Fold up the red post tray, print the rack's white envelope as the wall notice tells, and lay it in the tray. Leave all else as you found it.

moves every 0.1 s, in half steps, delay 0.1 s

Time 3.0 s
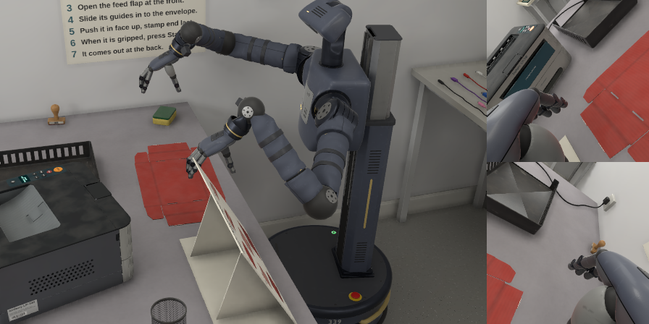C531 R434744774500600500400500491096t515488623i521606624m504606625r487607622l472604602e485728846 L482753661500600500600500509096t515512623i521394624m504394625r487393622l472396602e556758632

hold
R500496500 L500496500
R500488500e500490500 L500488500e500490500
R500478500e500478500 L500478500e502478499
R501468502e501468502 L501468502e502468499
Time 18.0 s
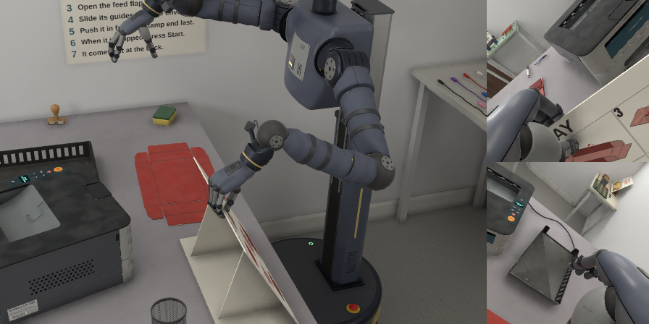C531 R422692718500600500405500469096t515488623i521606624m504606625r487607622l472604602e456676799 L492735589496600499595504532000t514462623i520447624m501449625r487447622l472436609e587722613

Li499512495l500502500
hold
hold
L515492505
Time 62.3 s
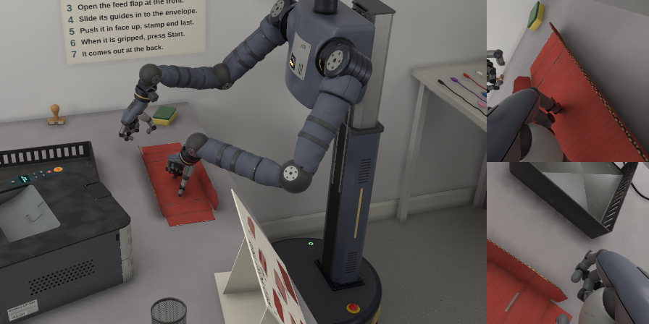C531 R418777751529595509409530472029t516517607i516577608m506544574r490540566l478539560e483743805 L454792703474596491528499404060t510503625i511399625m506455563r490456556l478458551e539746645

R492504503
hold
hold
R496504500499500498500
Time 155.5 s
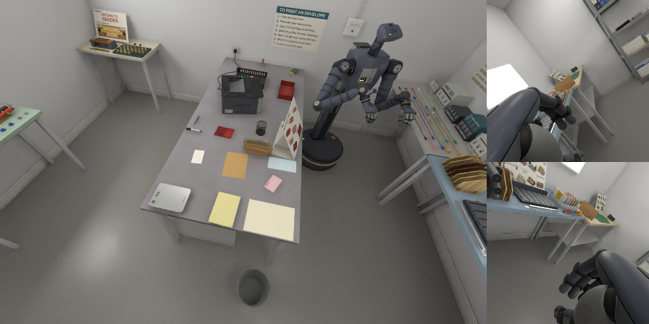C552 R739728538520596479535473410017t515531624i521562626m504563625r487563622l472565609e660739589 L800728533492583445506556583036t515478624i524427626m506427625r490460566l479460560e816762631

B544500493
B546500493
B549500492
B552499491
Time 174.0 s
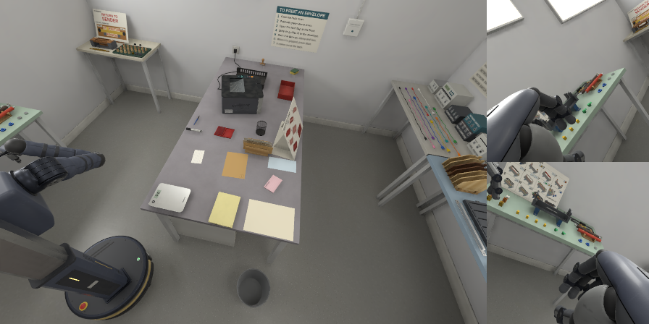C552 R202728419471596503415473546017t515531624i521562626m504563625r487563622l472565609e294739432 L152728384470583547549556433036t515478624i524427626m506427625r490460566l479460560e203762299

B507500498
hold
B504500497
B509500492
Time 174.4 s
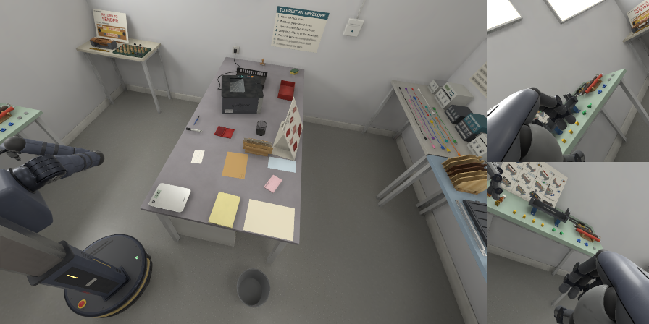C552 R200728421471596503415473546017t515531624i521562626m504563625r487563622l472565609e293739434 L150728386470583547549556433036t515478624i524427626m506427625r490460566l479460560e201762301

B515499486
B522499479
B530499475
B536499471
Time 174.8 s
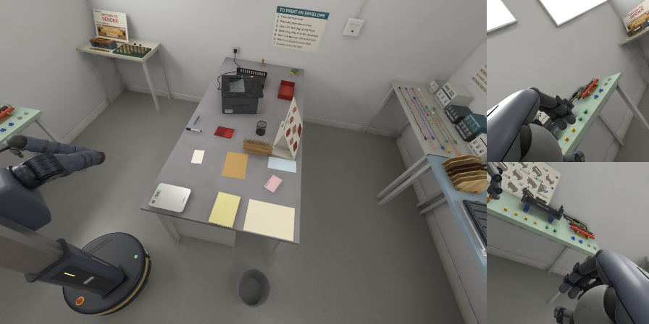C552 R200728430472596505418473551017t515531624i521562626m504563625r487563622l472565609e293739439 L149728398473583549545556430036t515478624i524427626m506427625r490460566l479460560e193762312

L498502504 B541498464
R501500503 B546498459
L503500504 B552498456
R501502503 B557497451
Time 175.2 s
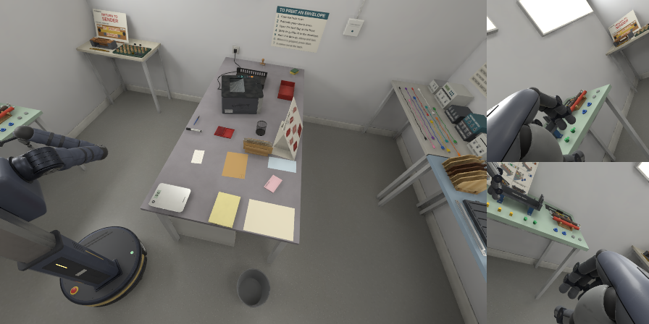C552 R200728452472596508425473560017t515531624i521562626m504563625r487563622l472565609e294739450 L145728425479583552537556426036t515478624i524427626m506427625r490460566l479460560e179762337

B560497446
B563497445
R502500501 B566496442
B569496439
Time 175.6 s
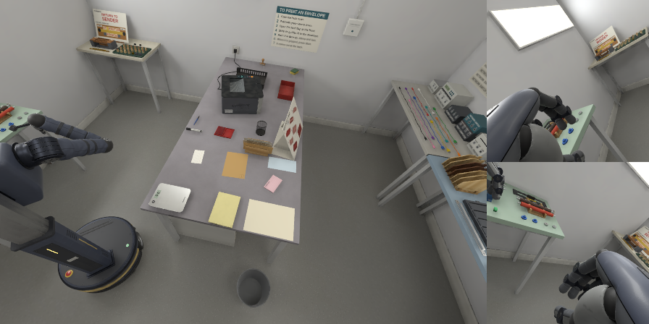C552 R205728482474596512436473572017t515531624i521562626m504563625r487563622l472565609e298739465 L146728466488583555524556421036t515478624i524427626m506427625r490460566l479460560e164762374

B570496439
B571496438
L502500501 B571496437
B571496438
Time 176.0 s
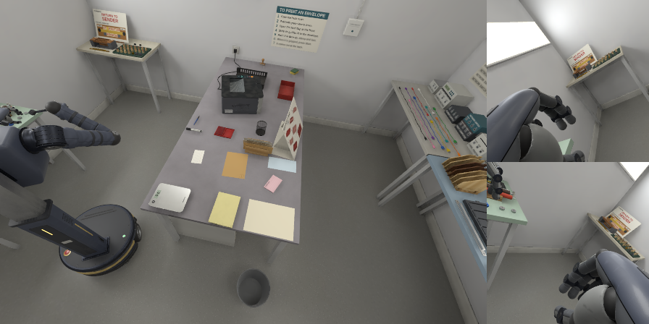C552 R215728512477596517449473582017t515531624i521562626m504563625r487563622l472565609e302739477 L154728505497583556510556418036t515478624i524427626m506427625r490460566l479460560e157762406

B569496439
B567496440
B565496443
B562496446
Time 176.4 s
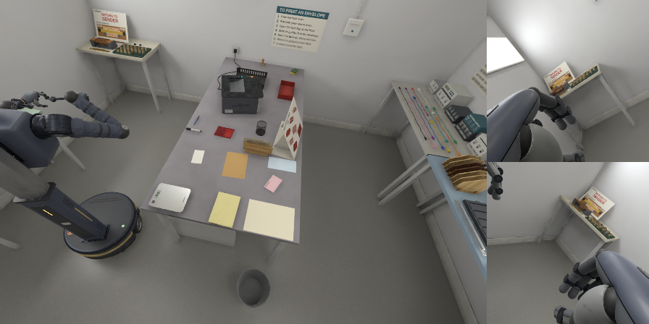C552 R235729545481596521467473591017t515531624i521562626m504563625r487563622l472565609e314739494 L174729552509583555492556417036t515478624i524427626m506427625r490460566l479460560e156762460

L501498498 B558496450
B554497454
B549497459
B543498463
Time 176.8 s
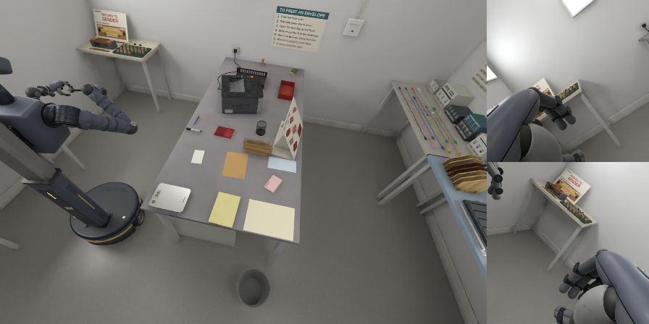C552 R253729567484596524482473595017t515531624i521562626m504563625r487563622l472565609e323739504 L194729584518583553479556420036t515478624i524427626m506427625r490460566l479460560e162762494

B538498469
B532498474
L497498496 B525499480
B519499487
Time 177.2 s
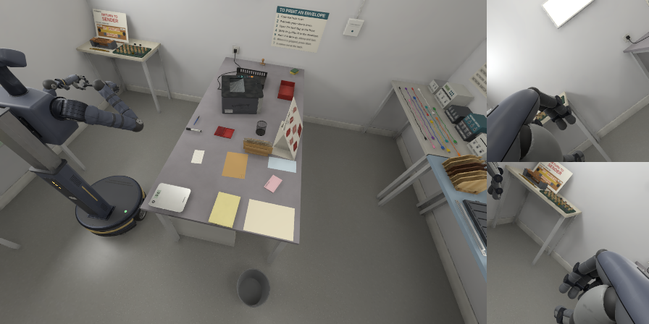C552 R267729579487596525492474596017t515531624i521562626m504563625r487563622l472565609e329739509 L211729602523583551471556422036t515478624i524427626m506427625r490460566l479460560e168762513

R495498497 L496498495 B512499492
R496498498 B505499497
hold
hold
